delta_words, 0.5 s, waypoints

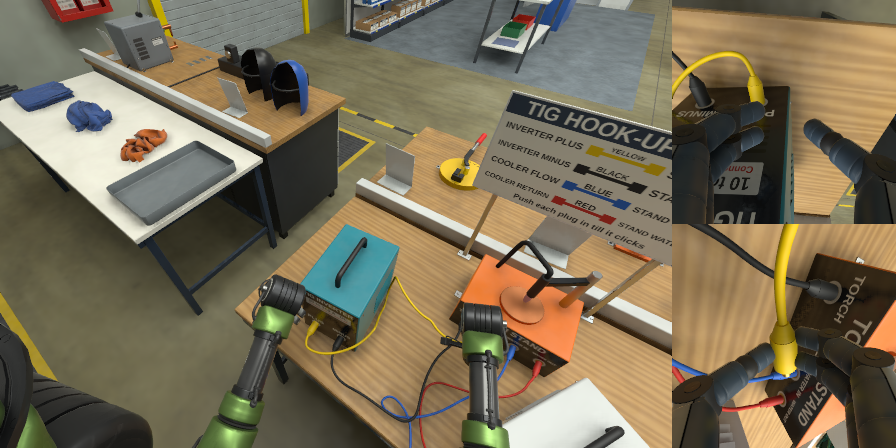R 383 855 323, 36 84 41, 15 -48 86, 14, tips 0 -15 144, 12 16 146, -12 15 146. L -130 804 403, 17 98 15, -78 4 63, 32, tips 0 25 145, 12 -24 147, -12 -24 147. Base. Camera 978, 0 74 67, 100 0 0

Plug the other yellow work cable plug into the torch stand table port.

R right 22 down 30 away 5 tipnear 16 ccw 34 tipright 5 close 14t500532481i500472486m500473486 L right 0t500501500i500500500m500500500
